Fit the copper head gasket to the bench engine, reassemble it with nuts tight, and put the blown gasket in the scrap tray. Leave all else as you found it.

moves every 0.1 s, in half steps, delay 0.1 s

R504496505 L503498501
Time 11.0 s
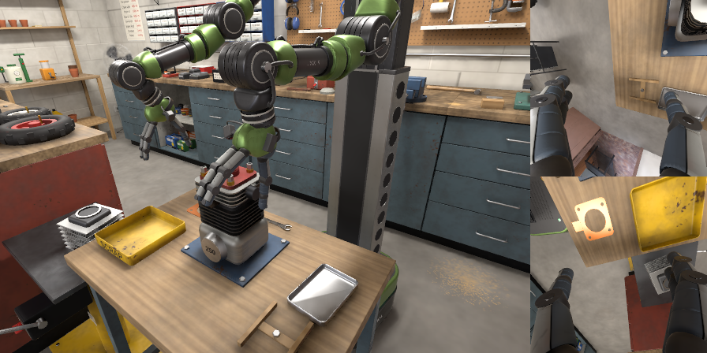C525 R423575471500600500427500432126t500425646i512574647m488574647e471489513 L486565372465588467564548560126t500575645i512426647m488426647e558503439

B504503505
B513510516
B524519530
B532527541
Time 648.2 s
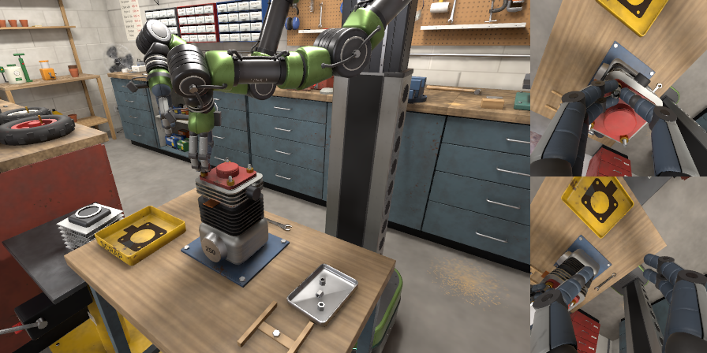C525 R431554458500600500472500596070t500455645i512543647m488543646e494535514 L462568419490600502522501598000t500509645i512491647m488494646e544508436

hold
hold
hold
hold
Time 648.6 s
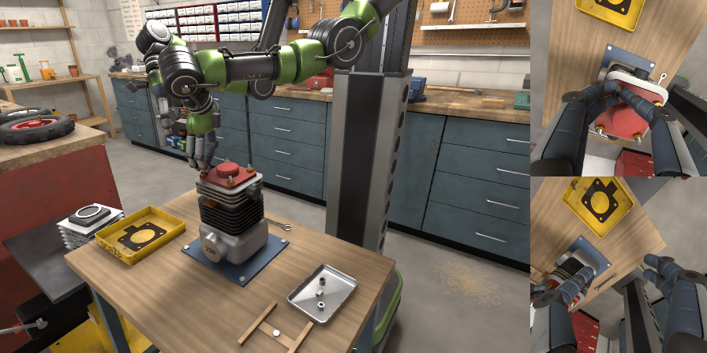C525 R431554458500600500472500596070t500455645i512543647m488543646e494535514 L462567419490599504538500593000t500509645i512491647m488494646e541503434

L503496501500496500500t500494498i500506498m500503499
L503496501500492500500t500501500i500501500m500501500
L503496501499482498500t500502500i500499500m500499500
L503498501499466498500t500503500i500497500m500497500
L502498504498432496500t500503499i500496499m500496499
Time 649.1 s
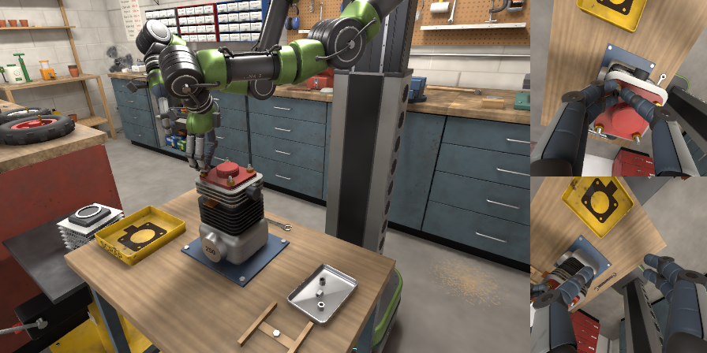C525 R431554458500600500472500596070t500455645i512543647m488543646e494535514 L462567419490599504534500594003t500511645i512489648m488492647e541504434

L500500504498398496500t500507500i500492499m500492500
L500498504500374494500i500494499m500491500
L499498503502364495500m500491500
L499498503505362496500i500499500m500497500
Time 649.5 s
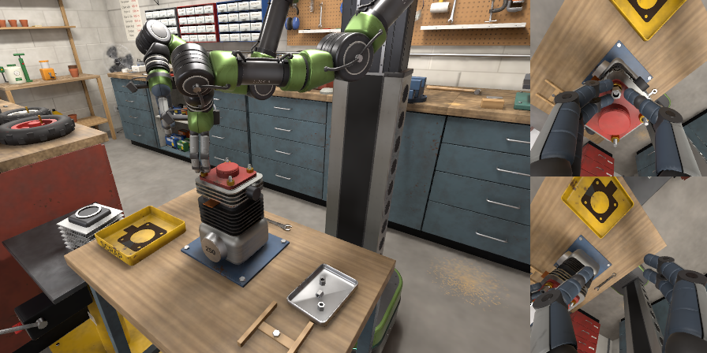C525 R431554458500600500472500596070t500455645i512543647m488543646e494535514 L461567419493600498488501599016t500517645i512483647m488485646e548512437

L500498500505360496500
L499498498506360498500
L499498498506368498500
L499498498504404500500
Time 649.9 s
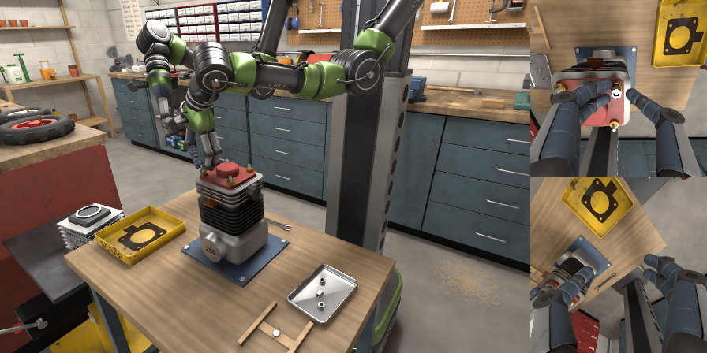C525 R431554458500600500472500596070t500455645i512543647m488543646e494535514 L461567419498600497421501562020t500519645i512482646m488482646e556521442

hold
L503498501501480502500
hold
hold
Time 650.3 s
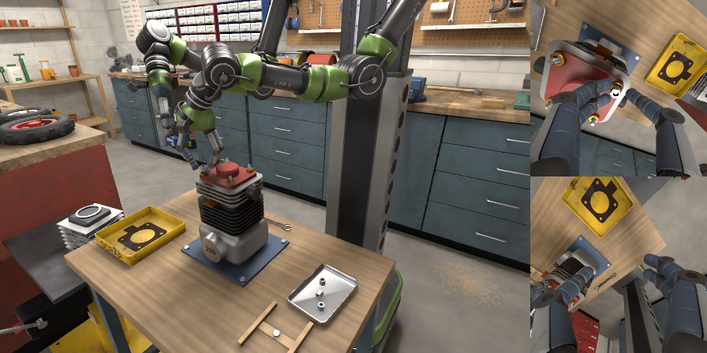C525 R431554458500600500472500596070t500455645i512543647m488543646e494535514 L460567419500600498403500524020t500519645i512482646m488482646e559524445

hold
L504498498502458499500t500495500i500505500m500504500
L503500497504424498500
L501498497504424500500t500495500i500505500m500504500
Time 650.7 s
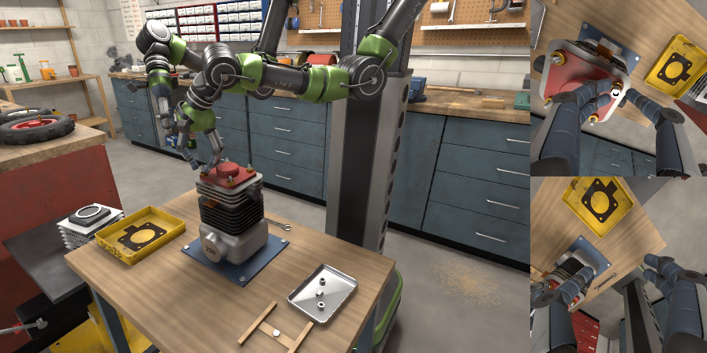C525 R431554458500600500472500596070t500455645i512543647m488543646e494535514 L461567419500600498402500520018t500518645i512483647m488483646e559524445

Lt500495500i500505500m500504500
L503498501501484502500t500495500i500505500m500504500
L503500501498508501500t500495500i500502500m500504500
L503500503497550499500t500495500i500499500m500504500
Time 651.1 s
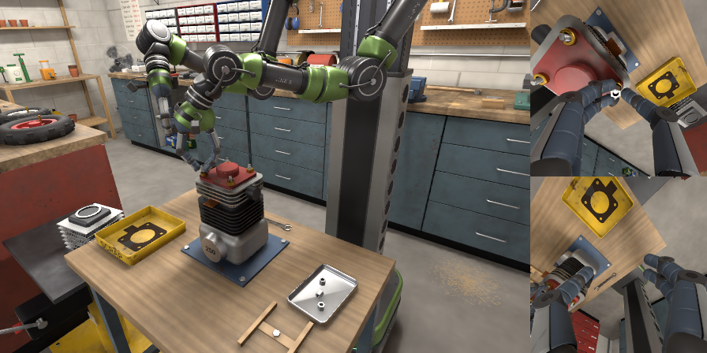C525 R431554458500600500472500596070t500455645i512543647m488543646e494535514 L460567418500600500401500487006t500511646i512488647m488488646e559525447

L503500503496594500500t500500499m500504500
L504500505494628500500t500501499m500505500
L504498505493642503500m500505500
L506496504494646507500t500498499i500502499m500501499
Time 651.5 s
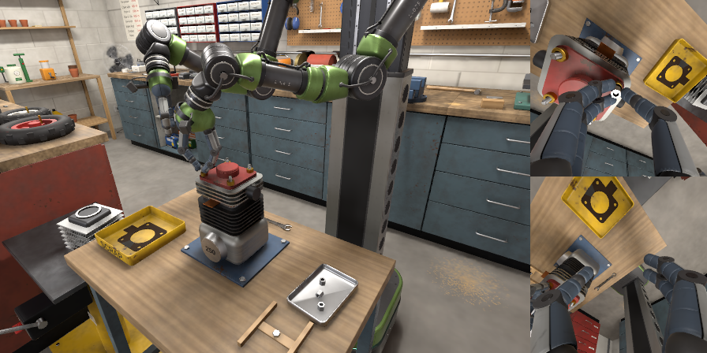C525 R431554458500600500472500596070t500455645i512543647m488543646e494535514 L461568419501600498404501527005t500511646i512487647m488491647e558523445

L506496504497648508500t500493498i500506498m500503498
L505496502499650507500t500488495i500510496m500505497
L504496500500650506500t500486494i500512496m500507497
L506494498500650506500
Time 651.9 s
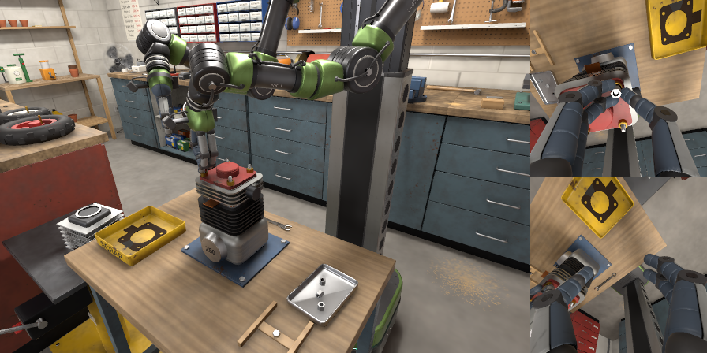C525 R431554458500600500472500596070t500455645i512543647m488543646e494535514 L461568419495600496454501589002t500510645i512488647m488494645e552517439

L507494495503640507500t500489495i500511495
L505492496504602505500t500489495i500509496
L502492499503558503500
hold
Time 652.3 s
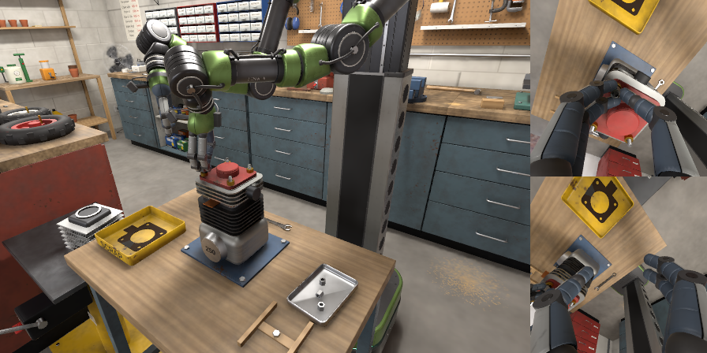C525 R431554458500600500472500596070t500455645i512543647m488543646e494535514 L462568419491600502528500596000t500509645i512490646m488497644e542505435

hold
hold
hold
L500494500498498501500t500491496i500508497m500503499
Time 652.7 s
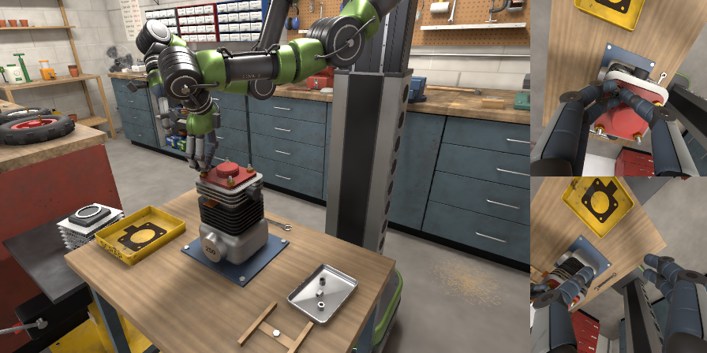C525 R431554458500600500472500596070t500455645i512543647m488543646e494535514 L462568419491599504538500593000t500508645i512489646m488497645e540503434

L500494500498492501500t500499498i500502498m500496500
L500494500498482501500t500507501i500496500m500489502
L498494501500464500500t500510501i500494500m500486502
L496494502499432498500t500510501i500494500m500485502
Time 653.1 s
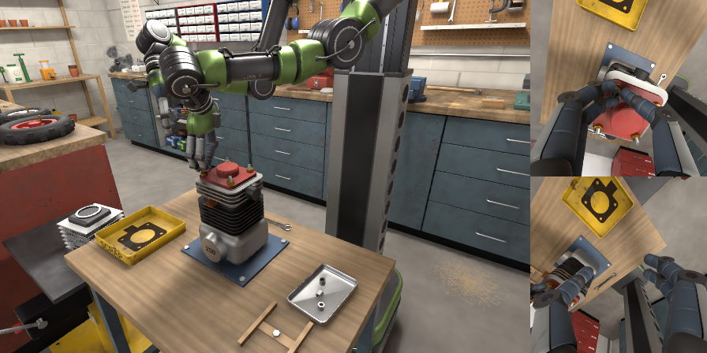C525 R431554458500600500472500596070t500455645i512543647m488543646e494535514 L462568419491600503533500594005t500512645i512486647m488493645e541504434

L497498503498398496500t500505501m500488502
L499498503500374494500t500501500i500499500m500496501
L499498503502364495500m500501500
L499496503505360496500
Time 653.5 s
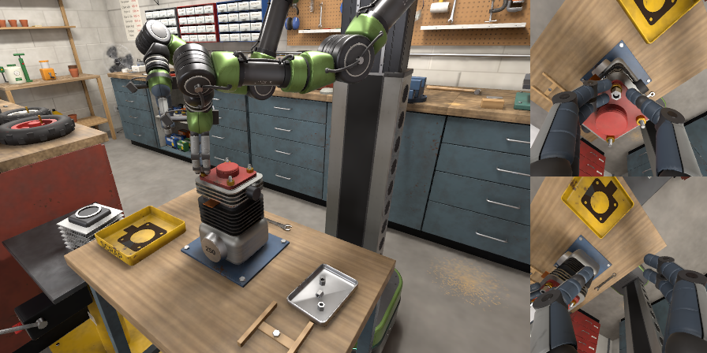C525 R431554458500600500472500596070t500455645i512543647m488543646e494535514 L461568419494600497478501598021t500519646i512482646m488480647e547512437

L500498500505360496500
L499498498506360498500
L499498498506368498500
L500498500504404500500
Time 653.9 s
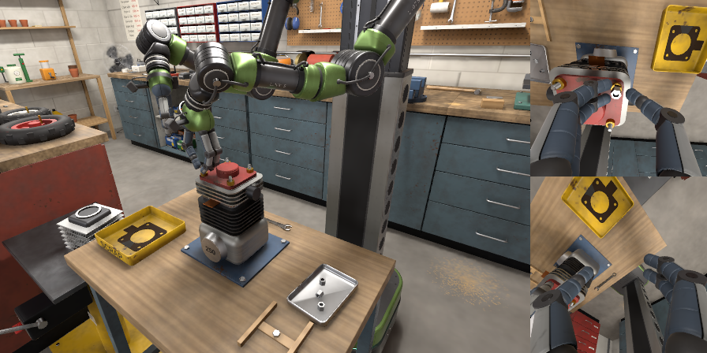C525 R431554458500600500472500596070t500455645i512543647m488543646e494535514 L461567419499600497416501554019t500519645i512482646m488482647e555520442

hold
hold
L503498501
hold
